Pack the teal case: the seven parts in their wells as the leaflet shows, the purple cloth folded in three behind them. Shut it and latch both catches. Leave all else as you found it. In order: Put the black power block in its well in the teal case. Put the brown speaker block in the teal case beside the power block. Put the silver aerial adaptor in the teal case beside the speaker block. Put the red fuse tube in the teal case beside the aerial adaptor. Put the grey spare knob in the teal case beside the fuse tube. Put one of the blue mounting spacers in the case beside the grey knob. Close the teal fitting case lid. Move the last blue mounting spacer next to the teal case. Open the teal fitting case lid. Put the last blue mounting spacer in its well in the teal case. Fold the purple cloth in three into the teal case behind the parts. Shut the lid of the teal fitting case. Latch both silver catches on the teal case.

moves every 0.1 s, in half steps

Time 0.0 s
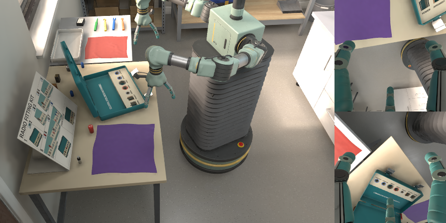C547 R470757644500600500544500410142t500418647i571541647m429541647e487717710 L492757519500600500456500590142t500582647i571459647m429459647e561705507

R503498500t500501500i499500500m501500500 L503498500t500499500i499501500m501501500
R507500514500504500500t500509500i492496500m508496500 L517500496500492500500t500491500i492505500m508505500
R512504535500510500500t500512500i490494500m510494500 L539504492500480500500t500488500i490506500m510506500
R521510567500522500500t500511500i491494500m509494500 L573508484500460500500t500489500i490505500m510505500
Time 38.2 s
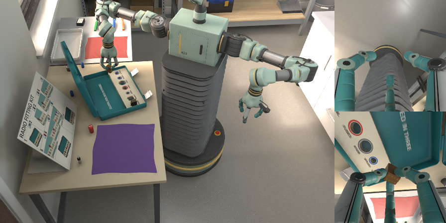C547 R424784603492600504407491536020t500484646i516509646m484509646e413727673 L601770500500600500451500413064t500540647i534480647m466480647e663724530

R608490374510424504500
R608490374510424504500e458564257
R610488373513424503500e481516256
R606490374514424505500e507476263
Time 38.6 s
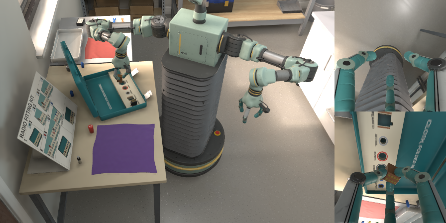C547 R442783581488599506401488492020t500484646i516509646m484509646e403739634 L601770500500600500451500413064t500540647i534480647m466480647e663724530

R599502382514430505500e527470289
R586520400513438503500
R560538433507458501500
R532552467503476500500i484492491m517492491
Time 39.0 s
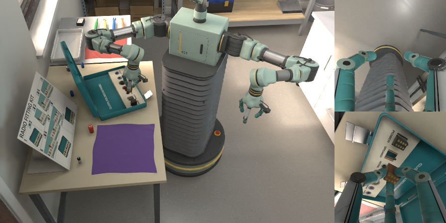C547 R455786565483598509410488458020t500484646i516509646m484509646e408735602 L601770500500600500451500413064t500540647i534480647m466480647e664723530

R509542492
hold
hold
hold
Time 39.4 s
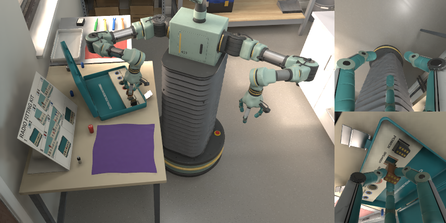C547 R456791564483598508411488457020t500484646i516509646m484510646e409739600 L601770500500600500451500413064t500540647i534480647m466480647e664723530

hold
R500500503
R500506503500502500500
R500510503
R499512501
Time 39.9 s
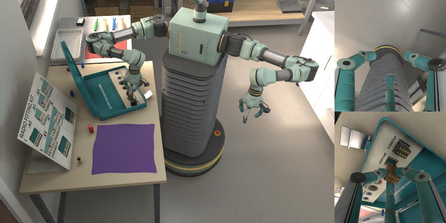C547 R456792564483598508410488457020t500484646i516509646m484510646e409739600 L601770500500600500451500413064t500540647i535480647m466480647e664723530

R499512501
R499512501
R500512503
R500512503
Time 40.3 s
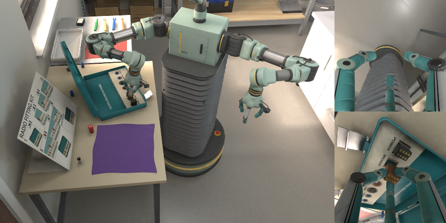C547 R456794564483598508410488457020t500484646i516509646m484510646e409741600 L601770500500600500451500413064t500540647i534480647m466480647e664723530

R500512503
R500512503t500511495i483493492
R500510503
R501508501
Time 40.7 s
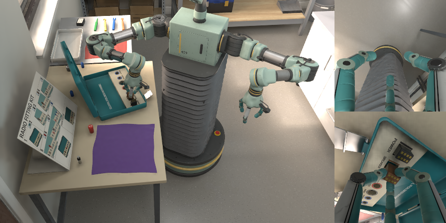C547 R456797564483598508410488457020t500484646i516510646m484510646e409742601 L601770500500600500451500413064t500540647i534480647m466480647e664723530

R506506500
R510504498
R513502498
R513502498
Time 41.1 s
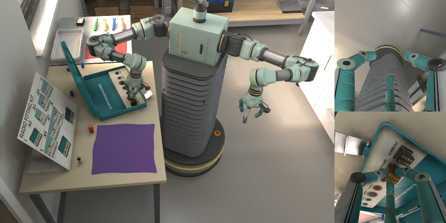C547 R457798564483598508410488457020t500484646i516510646m484510646e410743599 L601770500500600500451500413064t500540647i534480647m466480647e664723530

R510502498e506498487
R506504500499502499500e502494494
R500504503495500493500i483491491m517492491
R493506505492500488500
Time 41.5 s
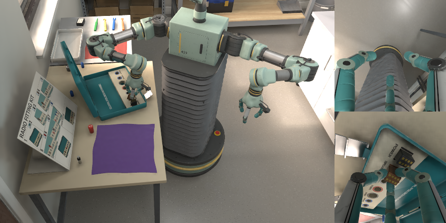C547 R458798563484598508410489458020t500485646i516511646m484510646e410742598 L601770500500600500451500413064t500540647i534480647m466480647e664723530

R491506508489500482500
R488506508490500481500
R488504508489500482500
R488504508492500485500
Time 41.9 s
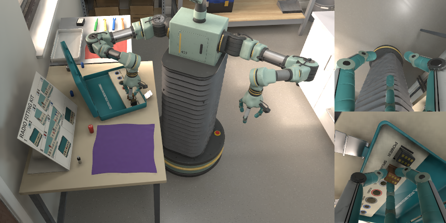C547 R456800564494600502409495458020t500485646i516510646m484510646e407745608 L601770500500600500451500413064t500540647i534480647m466480647e664723530

R491506508494500489500
R493508505
R497508503
hold
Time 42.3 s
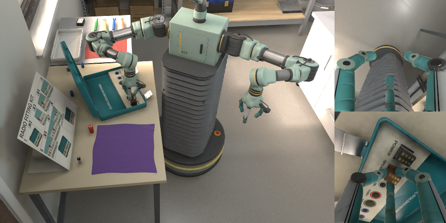C547 R455801565498600500409498458020t500485646i516510646m484510646e406746613 L601770500500600500451500413064t500540647i534480647m466480647e664723530

hold
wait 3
Rt500509495i482491490m518493491
R499500504
hold
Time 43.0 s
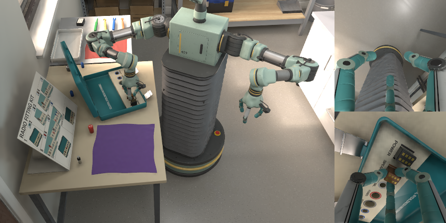C547 R455801565498600500409498458020t500485646i516510646m484510646e406746614 L601770500500600500451500413064t500540647i534480647m466480647e664723530

hold
R500498503
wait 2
Rt500506498i489495495m511496496
Rt500501499i498499499m502499499
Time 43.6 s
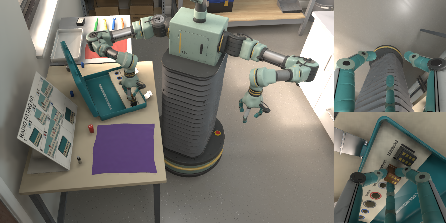C547 R455801565498600500409498458021t500485646i516510646m483510646e406746614 L601770500500600500451500413064t500540647i534480647m466480647e664723530

Rt500499500i501500500m499500500
Rt500497500i502501500m498501500
Rt500496500i503502500m498502500
Rt500493500i505503500m495503500
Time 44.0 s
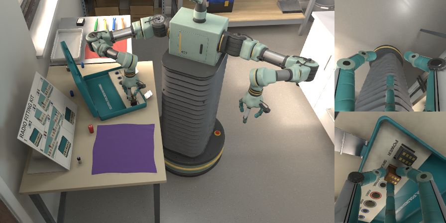C547 R455801565498600500409498458026t500482646i519511647m481511646e406746614 L601770500500600500451500413064t500540647i534480647m466480647e664723530

Rt500487501i509505500m490506500
Rm492504500
Rt500492500i509504500
Rt500497500i508503501
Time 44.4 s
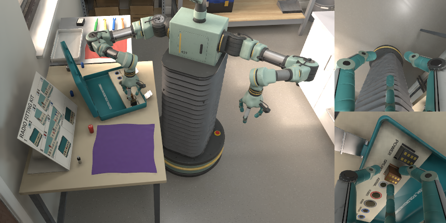C547 R455801565498600500409498459046t500468646i524515646m473516647e406746614 L601770500500600500451500413064t500540647i534480647m466480647e664723530

Ri508503501
Ri508503501
R500492500i508503501
R500472500i508503502
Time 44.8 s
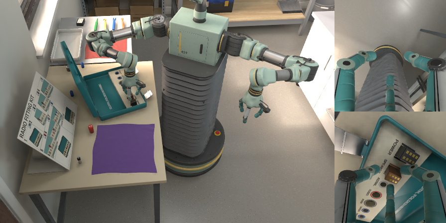C547 R455801565498600500409498459048t500468647i527516646m472516647e406746614 L601770500500600500451500413064t500540647i534480647m466480647e664723530

R497450492499504499500i508502502
R488428468496512502500i504501501
R476422439493522502500i498499500
R463430406487534502500i495498499
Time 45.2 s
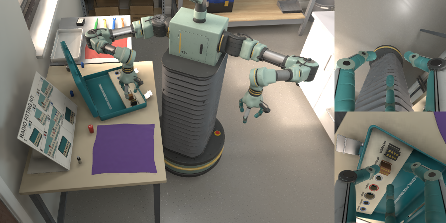C547 R453791560497600498407497464052t500468647i533518647m472516647e406741611 L601770500500600500451500413064t500540647i534480647m466480647e664723530

R454446382485542502500
R449456370482546503500
R448460369482546503500
R450462376482544500500e523496438
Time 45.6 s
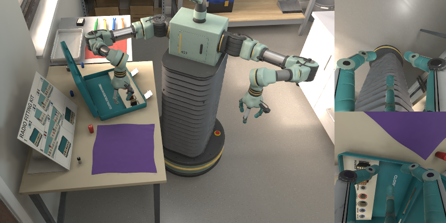C547 R444782536494599489401494492049t500468647i529516646m472516647e408737602 L601770500500600500451500413064t500540647i534480647m466480647e664723530

R455466391483540501500
R466474414486532501500
R475482441489522501500
R487488470
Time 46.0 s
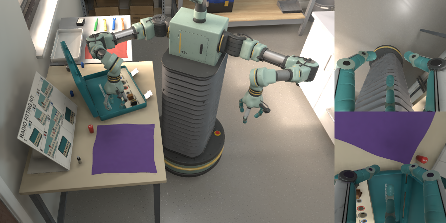C547 R438778522492598483401494511049t500468647i529516646m472516647e412736593 L601770500500600500451500413064t500540647i535480647m466480647e664723530

hold
hold
hold
hold
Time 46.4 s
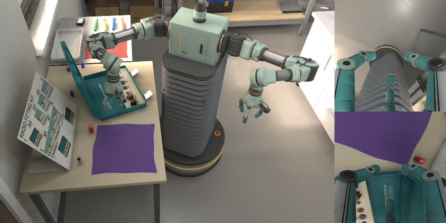C547 R438778521492598482401494512049t500468647i529516646m472516647e412736593 L601770500500600500451500413064t500540647i534480647m466480647e664723530

B502502499
B508508493
B519517483
B531526473
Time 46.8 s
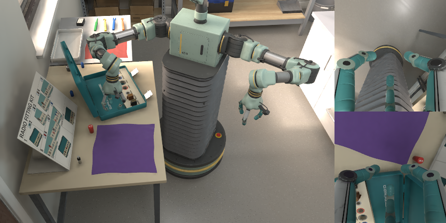C547 R436777520492598482401494515049t500468647i529516646m472516647e413736591 L599769494500600499449499414064t500540647i534480647m466480647e663723523

R504502490 B541534466
B546539462
B548540460
R500496506500502500500 B547538461
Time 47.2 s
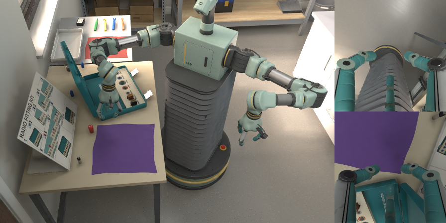C547 R433778506489598484403494525049t500468647i529516646m472516647e417736583 L592770463500600501440500420064t500540647i534480647m466480647e659723490

R499494510 B542534465
B533528471
B522519480
B510509491
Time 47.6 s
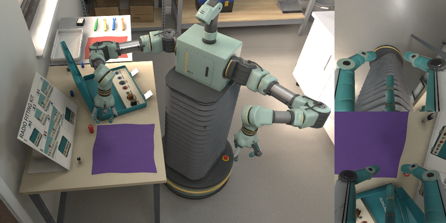C547 R429778500488598485406494533049t500468647i529516646m472516647e419736577 L585770445500600501434500425064t500540647i534480647m466480647e652723463

hold
hold
hold
hold
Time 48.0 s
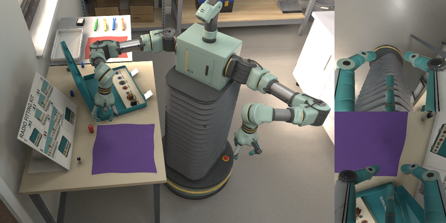C547 R429778501488598484406494533049t500468647i529516646m472516647e419736577 L585769447500600500434500425064t500540647i534480647m466480647e652723462

hold
hold
hold
hold
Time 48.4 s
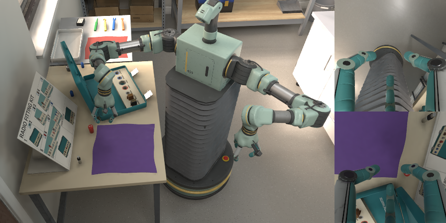C547 R429778500488598485406494533049t500468647i529516646m472516647e419736576 L585770446500600500434500425064t500540647i534480647m466480647e652723462

R500496506
hold
hold
R491500486497506500500
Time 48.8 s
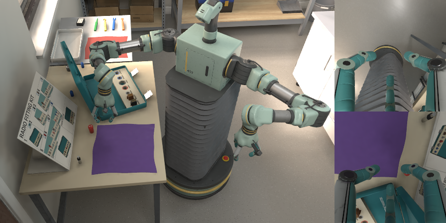C547 R429778500488598485406494533049t500468647i529516646m472516647e419736576 L585770446500600500434500425064t500540647i534480647m466480647e652723462

R478504470494514500500
R464508444489524501500
R450512424486532501500e518526444
R439514406482538500500e523524432
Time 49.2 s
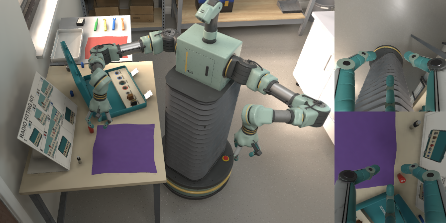C547 R423780490486597481411496546049t500468647i529516646m472516647e421738571 L585770446500600500434500425064t500540647i534480647m466480647e652723462

R430518395480542498500e528518426
R427516390477544499500e532502422
R427516390477544499500e540504415
R433526401479540500500e544514416
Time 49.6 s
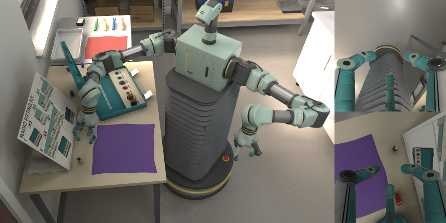C547 R410783471482595474426504567049t500468647i529516646m472516647e426739558 L585770446500600500434500425064t500540647i534480647m466480647e652724462

R442536417482532500500e545524425
R461546444487520499500e535524448
R478544470492510501500e521516468
R491530489
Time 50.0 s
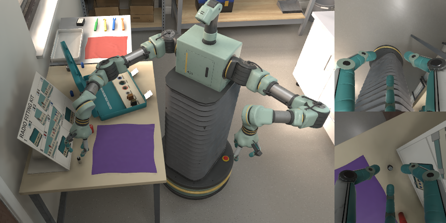C547 R404791461479593470434509575049t500468647i529516646m472516647e432743548 L585770446500600500434500425064t500540647i534480647m466480647e652724462

hold
hold
hold
hold
R496520502t500504500i496498500m503498500
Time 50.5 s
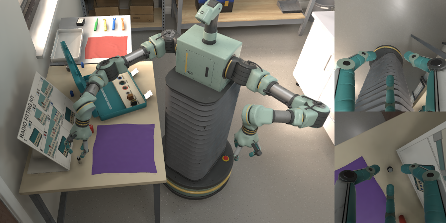C547 R404792461478593469434510575049t500468647i529516646m472516647e432743548 L585770446500600500434500425064t500540647i534480647m466480647e652724462

R493542499t500505500m504497500
R493560496t500505500i496498500
R494558495t500505500i496498500m504498500
R496540496t500505500i496498500m504498500
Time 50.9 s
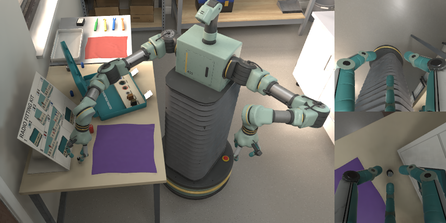C547 R402800460479593469434510575039t500474647i524514646m476514647e434747547 L585770446500600500434500425064t500540647i534480647m466480647e652724462

R497520500t500505500i496498500m504498500
Rt500505500i496498500m504498500
Rt500505500i496498500m504498500
Rt500505500i496498500m504498500
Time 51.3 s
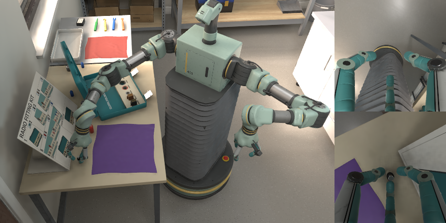C547 R402803459478593469434510575027t500480647i520511647m481511647e434749546 L585770446500600500434500425064t500540647i534480647m466480647e652724462

Rt500505500i496497500m504497500
Rt500505500i496497500m504497500
Rt500505500i496497500m504497500
Rt500505500i496498500m505498500
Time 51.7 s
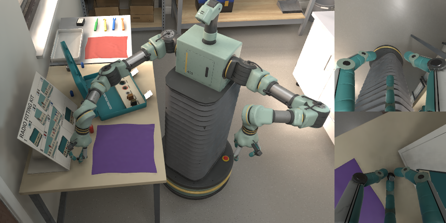C547 R402803459478593469434510575016t500486647i515508647m485508647e434749546 L585770446500600500434500425064t500540647i534480647m466480647e652724462

Rt500505500i495498500m505498500
Rt500502499i497499499m503498499
Rt500506496i491495495m509494495
Rt500511493i485491490m515491490
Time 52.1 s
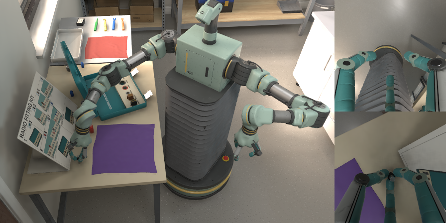C547 R402803459478593469434510575012t500488647i513508647m487507647e434749546 L585770446500600500434500425064t500540647i534480647m466480647e652724462

Rt500513493i484491490m516491489
Rt500508496i490494495m511494494
Ri491494495
hold
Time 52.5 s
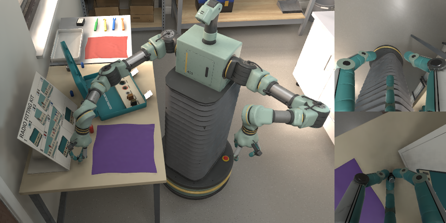C547 R402803459478593469434510575010t500489646i512507646m488507646e434749546 L585770446500600500434500425064t500540647i534480647m466480647e652724462

R503484505m511494494
R505464510
R512444508498508496500
R523434499498518490500
